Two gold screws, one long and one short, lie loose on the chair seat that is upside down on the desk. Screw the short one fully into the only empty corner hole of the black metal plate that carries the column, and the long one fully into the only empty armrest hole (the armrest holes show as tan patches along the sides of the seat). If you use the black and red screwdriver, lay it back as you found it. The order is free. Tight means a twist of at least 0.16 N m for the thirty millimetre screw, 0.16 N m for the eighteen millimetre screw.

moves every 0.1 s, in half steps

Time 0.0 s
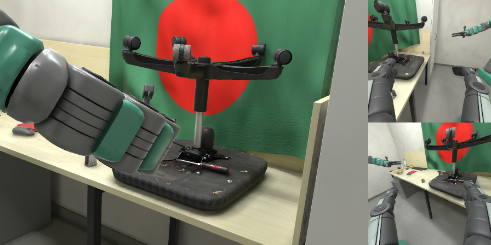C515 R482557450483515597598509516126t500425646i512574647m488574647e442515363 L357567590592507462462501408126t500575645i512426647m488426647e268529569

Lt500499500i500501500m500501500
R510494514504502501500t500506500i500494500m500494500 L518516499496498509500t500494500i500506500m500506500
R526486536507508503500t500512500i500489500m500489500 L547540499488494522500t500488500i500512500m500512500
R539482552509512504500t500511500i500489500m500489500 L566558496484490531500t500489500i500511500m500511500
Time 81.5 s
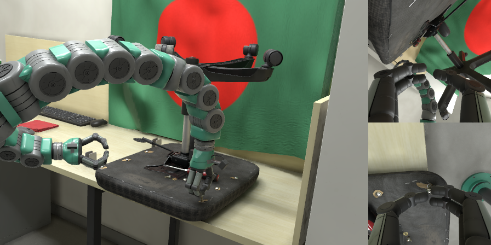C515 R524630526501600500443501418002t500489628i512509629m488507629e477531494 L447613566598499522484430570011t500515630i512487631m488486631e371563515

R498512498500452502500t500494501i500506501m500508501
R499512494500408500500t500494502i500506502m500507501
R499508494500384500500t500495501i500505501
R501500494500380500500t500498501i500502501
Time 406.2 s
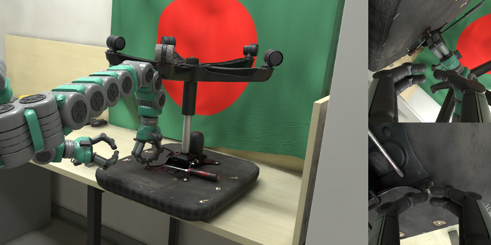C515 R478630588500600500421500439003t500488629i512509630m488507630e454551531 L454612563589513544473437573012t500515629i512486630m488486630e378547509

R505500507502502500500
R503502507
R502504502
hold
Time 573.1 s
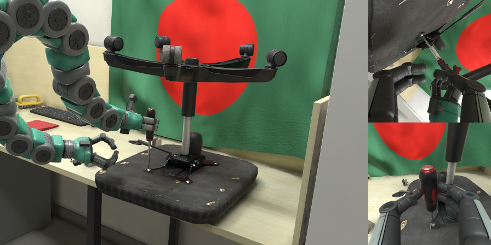C515 R478590579548526584586501450025t500479644i512521646m488521645e431517493 L454612564589513544473437573012t500515629i512486630m488486630e378547509

R511496496500446500500e582502453
R511498496500446500500e583508461
R513498498500442498500e582512475
R514498501502440498500e589520484
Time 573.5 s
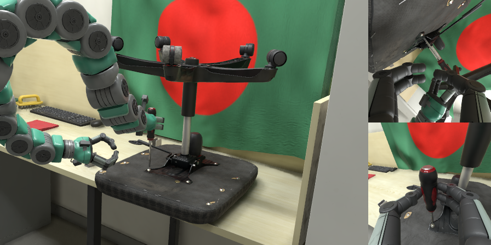C515 R480590579514526596599501485025t500479644i512521646m488521645e447518485 L454612564589513544473437573012t500515629i512486630m488486630e378547509

R511502498500438500500e591528491
R510498500502440500500
R510504500500440502500
R506502503500440502500
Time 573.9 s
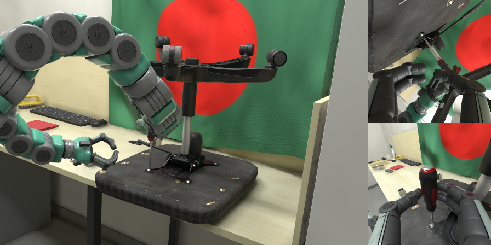C515 R481590579474526593597502526025t500479644i512521646m488521645e464524485 L454612564589513544473437573012t500515629i512486630m488486630e378547508

R504504503500444502500e598556500
R504500503502448500500e596560500
R510502502502454500500e589566505
R510516500500450500500e582584518
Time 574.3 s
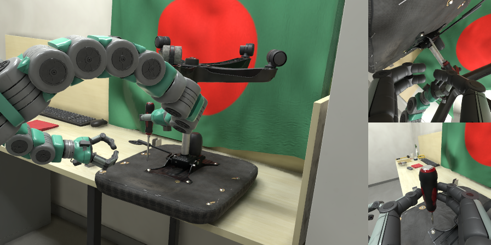C515 R479586581448524582585501553025t500479644i512521646m488521645e480531485 L454612563589513544473437573012t500515629i512486630m488486630e378547509

R522542490496452499500e585604526 L500500500
R512530488498466500500
R496506497 L500500500
hold
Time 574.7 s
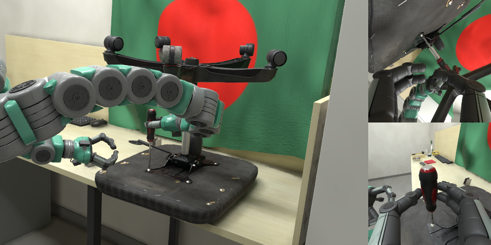C515 R482591580434526570573501568025t500479644i512521646m488521645e490545488 L454612564589513544472437573012t500515629i512486630m488486630e377547509

R500498500 L502500498
R498500500500500502500
R498500500
R498500498
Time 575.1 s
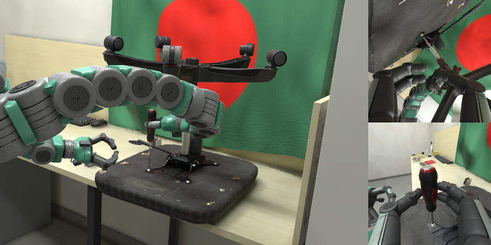C515 R482591579433525570573502568025t500479644i512521646m488521645e491545488 L454612564589513544473437573012t500515629i512486630m488486630e378547509

hold
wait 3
R502500500
hold
hold
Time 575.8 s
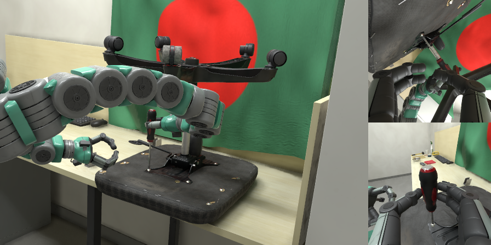C515 R482591579433525570573502568025t500479644i512521646m488521645e491545488 L454612564589513544473437573012t500515629i512486630m488486630e378547509

hold
hold
R500502500
R500504500
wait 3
